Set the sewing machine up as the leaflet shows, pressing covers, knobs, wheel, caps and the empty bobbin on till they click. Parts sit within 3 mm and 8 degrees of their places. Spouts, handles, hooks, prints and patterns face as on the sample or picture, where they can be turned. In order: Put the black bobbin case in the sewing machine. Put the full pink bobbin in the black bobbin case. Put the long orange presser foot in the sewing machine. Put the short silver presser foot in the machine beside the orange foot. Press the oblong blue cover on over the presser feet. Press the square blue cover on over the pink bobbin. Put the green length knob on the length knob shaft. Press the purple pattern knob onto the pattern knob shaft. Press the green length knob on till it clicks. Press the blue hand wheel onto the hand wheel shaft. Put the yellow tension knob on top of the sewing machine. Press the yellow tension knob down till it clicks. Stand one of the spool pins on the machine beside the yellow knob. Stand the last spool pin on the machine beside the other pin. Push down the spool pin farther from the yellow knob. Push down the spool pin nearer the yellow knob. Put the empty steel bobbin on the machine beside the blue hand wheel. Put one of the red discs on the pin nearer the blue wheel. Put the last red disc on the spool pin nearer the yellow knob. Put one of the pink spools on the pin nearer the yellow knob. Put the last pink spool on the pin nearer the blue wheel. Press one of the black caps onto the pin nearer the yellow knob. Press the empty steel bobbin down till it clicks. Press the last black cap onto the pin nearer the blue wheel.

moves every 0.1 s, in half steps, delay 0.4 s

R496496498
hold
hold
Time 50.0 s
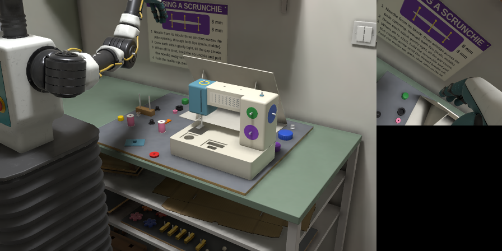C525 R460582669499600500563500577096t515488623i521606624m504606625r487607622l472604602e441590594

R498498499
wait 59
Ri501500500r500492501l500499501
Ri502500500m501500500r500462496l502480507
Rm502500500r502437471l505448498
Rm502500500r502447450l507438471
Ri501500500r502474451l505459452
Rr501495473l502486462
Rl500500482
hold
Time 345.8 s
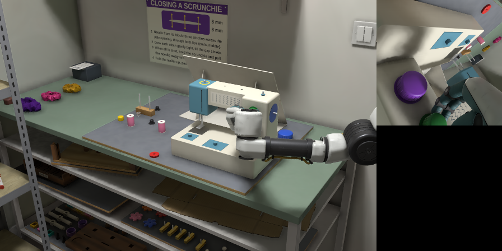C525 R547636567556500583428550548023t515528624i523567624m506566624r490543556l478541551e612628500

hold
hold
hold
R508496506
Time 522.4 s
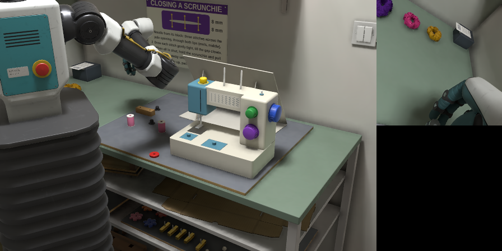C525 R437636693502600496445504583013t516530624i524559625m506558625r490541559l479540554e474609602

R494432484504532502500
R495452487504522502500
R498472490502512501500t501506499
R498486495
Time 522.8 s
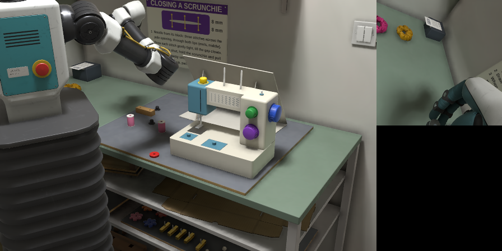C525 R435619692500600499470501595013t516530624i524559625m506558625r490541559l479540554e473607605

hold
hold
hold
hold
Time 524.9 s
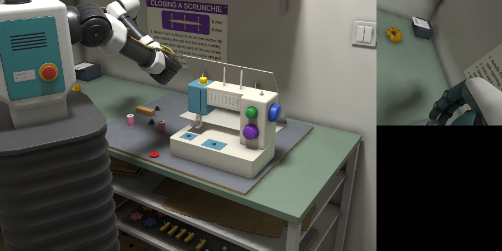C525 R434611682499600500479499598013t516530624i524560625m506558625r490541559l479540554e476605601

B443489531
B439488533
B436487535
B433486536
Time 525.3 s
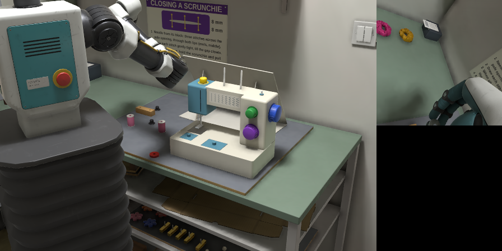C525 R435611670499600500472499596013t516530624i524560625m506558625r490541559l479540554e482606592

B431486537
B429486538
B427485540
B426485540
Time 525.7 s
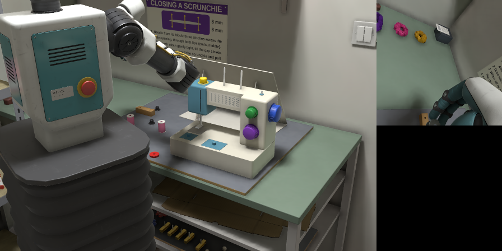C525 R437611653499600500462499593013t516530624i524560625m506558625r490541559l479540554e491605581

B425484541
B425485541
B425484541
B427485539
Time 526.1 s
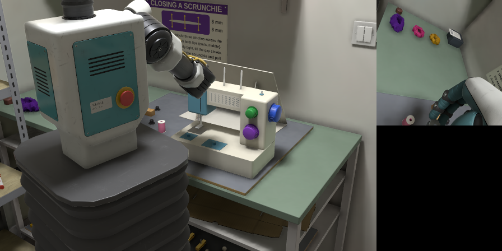C525 R443611632499600500451499587013t516530624i524560625m506558625r490541559l479540554e507606565

B427485539
B428486539
B430486538
B433486536
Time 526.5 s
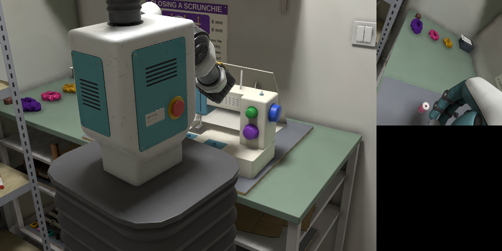C525 R451611612499600500441499581013t516530624i524560625m506558625r490541559l479540554e521606554

B435487535
B438488534
B442489532
B446489529
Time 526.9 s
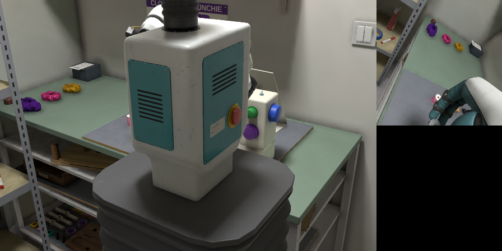C525 R458611597499600500434499575013t516530624i524560625m506558625r490541559l479540554e533606547

B449490527
B454491525
B459493522
B464493520
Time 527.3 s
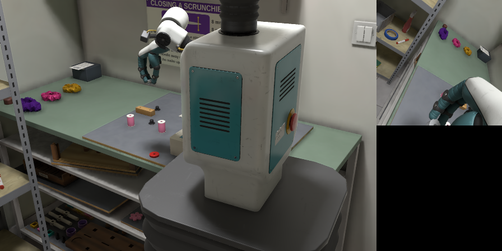C525 R468611583499600500427499568013t516530624i524560625m506558625r490541559l479540554e546606540

B469494517
B475495514
B479497511
B485498508
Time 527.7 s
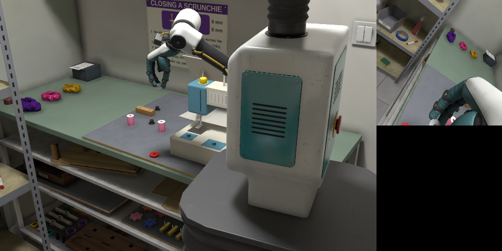C525 R475611574499600500423499563013t516530624i524560625m506558625r490541559l479540554e557606536

B491499505
B496499502
B494498503
B488495507
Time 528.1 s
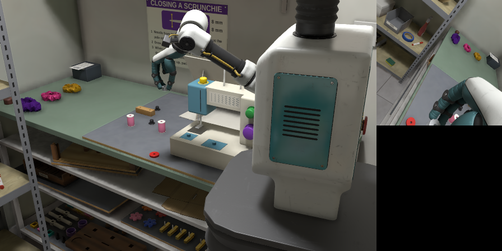C525 R479611569499600500420499560013t516530624i524560625m506558625r490541559l479540554e563606534

B478491512
B470487517
B462484521
B457481524
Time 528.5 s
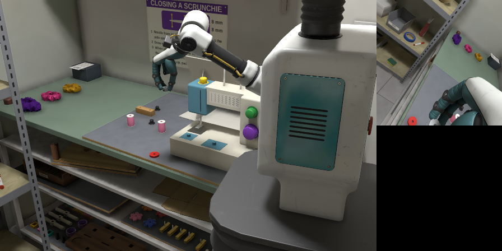C525 R479611568499600500420499559013t516530624i524560625m506558625r490541559l479540554e565606534

B453479526
B452479527
B452479527
B452479527
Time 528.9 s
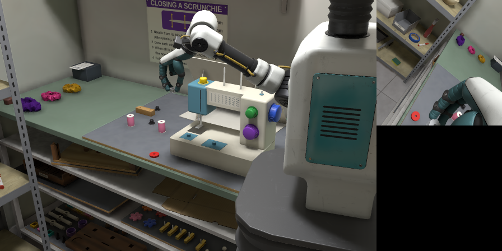C525 R487611564499600500417499555013t516530624i524560625m506558625r490541559l479540554e574605535

B455480525
B459482523
B466486519
B474489515
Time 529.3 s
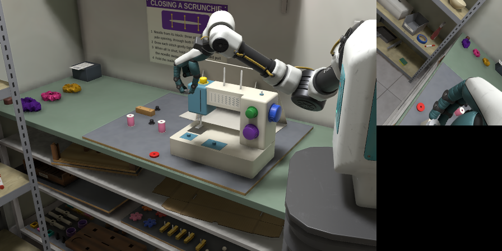C525 R498611560499600500413499549013t516530624i524560625m506558625r490541559l479540554e585606537

B482492511
B490495506
hold
B497498502
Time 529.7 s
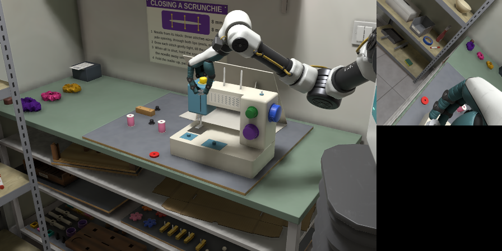C525 R508611557499600500410499543013t516530624i524560625m506558625r490541559l479540554e597606540

B494495504
B490491507
B487487509
B484484511
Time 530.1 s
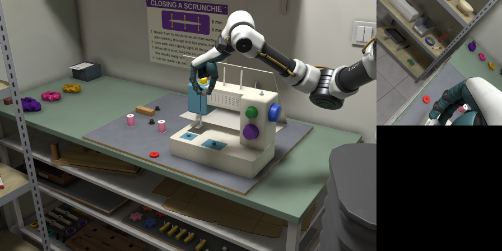C525 R509611557499600500409499542013t516530624i524560625m506558625r490541559l479540554e598606540

B481482513
B479480515
B477477517
B474475518
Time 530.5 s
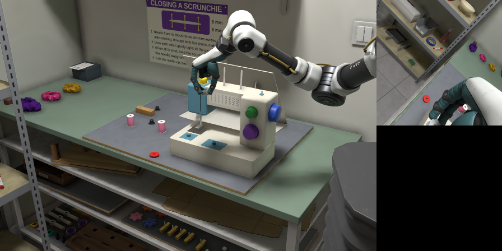C525 R511611558499600500408499540013t516530624i524560625m506558625r490541559l479540554e602605543

B472473520
B470471521
B469469522
B467468523
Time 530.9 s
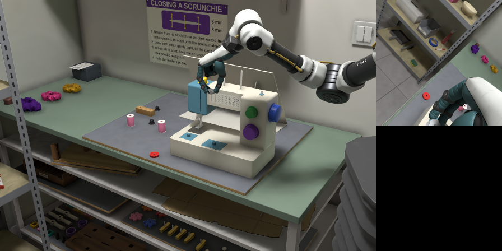C525 R515611560499600500407499536013t516530624i524560625m506558625r490541559l479540554e606606549

B466467524
B465466525
B465466525
B465466525
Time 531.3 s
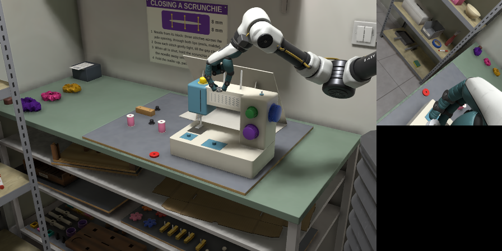C525 R523611565499600500404499529013t516530624i524560625m506558625r490541559l479540554e615606561

B465466524
B466466524
B467467524
B467467524
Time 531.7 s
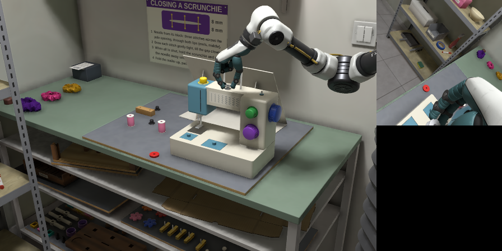C525 R529611569499600500403499523013t516530624i524560625m506558625r490541559l479540554e620606570

B468469522
B470470521
B472473520
B474475519
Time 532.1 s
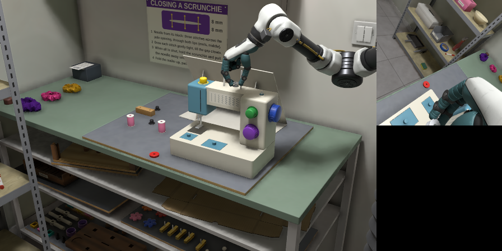C525 R536611575499600500401499516013t516530624i524560625m506558625r490541559l479540554e626606582

B476477517
B479479515
B481482513
B483484512
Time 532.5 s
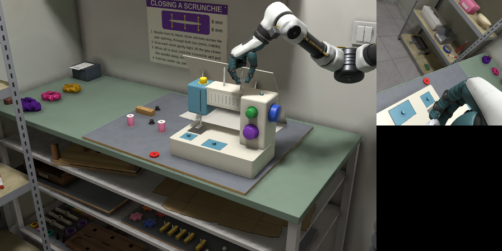C525 R541611580499600499401499510013t516530624i524560625m506558625r490541559l479540554e631606592

B487488509
B490491507
B493494505
hold
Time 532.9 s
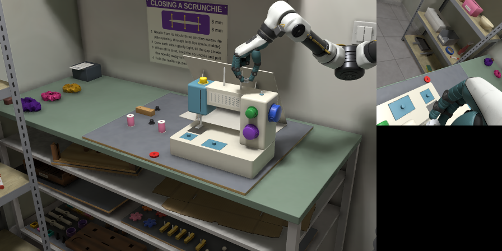C525 R545611584499600499400499506013t516530624i524560625m506558625r490541559l479540554e635606602

hold
hold
hold
hold
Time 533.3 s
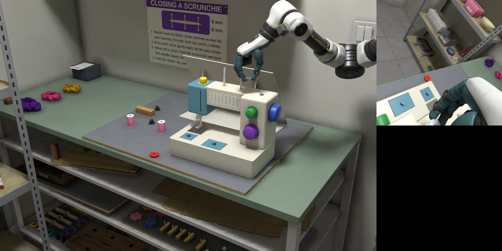C525 R546611585499600499400499504013t516530624i524560625m506558625r490541559l479540554e636606604

hold
hold
hold
hold
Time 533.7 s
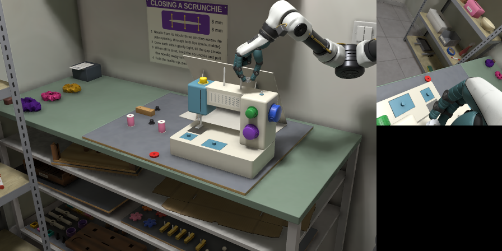C525 R546611585499600500400499504013t516530624i524560625m506558625r490541559l479540554e636606604

hold
hold
hold
hold
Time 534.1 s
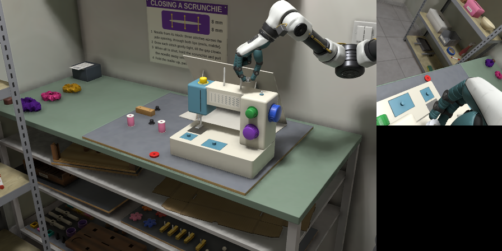C525 R546611585499600499400499504013t516530624i524560625m506558625r490541559l479540554e636606604

hold
hold
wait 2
R504496497
R515496492500502500500
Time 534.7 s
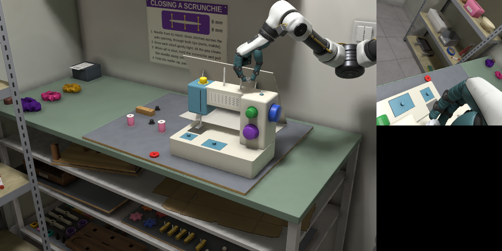C525 R546611585499600499400499504013t516530624i524560625m506558625r490541559l479540554e636606604

R528498487500504500500
R542498482500504500500
R549498481501506498500
R544496481
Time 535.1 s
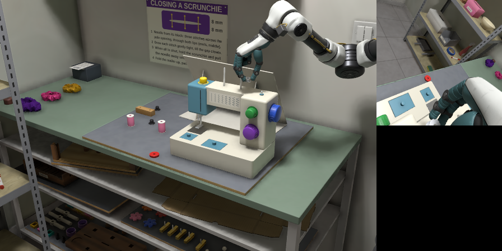C525 R546611585499600499400499504013t516530624i524560625m506558625r490541559l479540554e636606604

R534496483501504498500
R518496489
hold
R500498496
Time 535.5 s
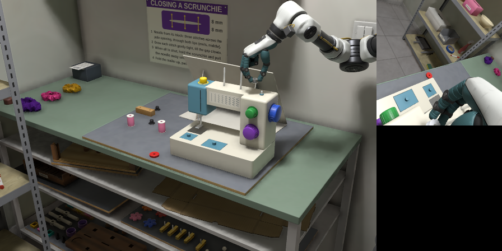C525 R553611583499600500400499507013t516530624i524560625m506558625r490541559l479540554e642602611

hold
hold
hold
hold
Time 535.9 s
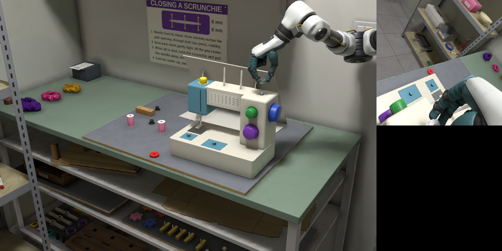C525 R557611581500600500400500509013t516530624i524560625m506558625r490541559l479540554e645597616

hold
hold
hold
R497516496
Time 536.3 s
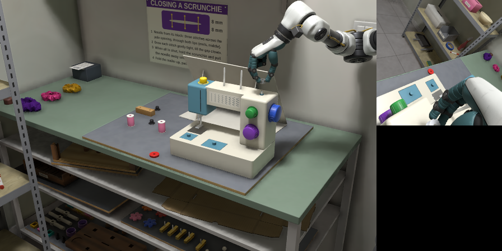C525 R557611581500600500400500509013t516530624i524560625m506558625r490541559l479540554e645597615

R497532496
R497538496
R498530495501500503500
R498524495
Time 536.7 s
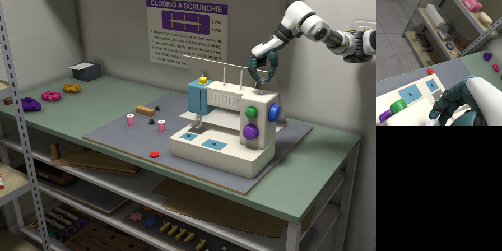C525 R557611581500600500400500509013t516530624i524560625m506558625r490541559l479540554e645597615

R500520496
R499512497
hold
hold
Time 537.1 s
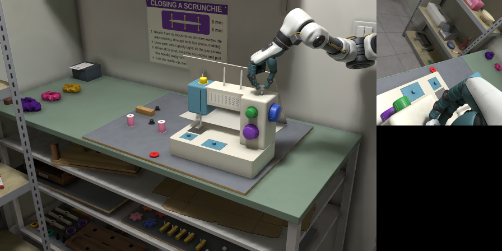C525 R557617581500600500400500509013t516530624i524560625m506558625r490541559l479540554e647602613

hold
hold
Rt500505500
Rt500502500i500499500m500499500
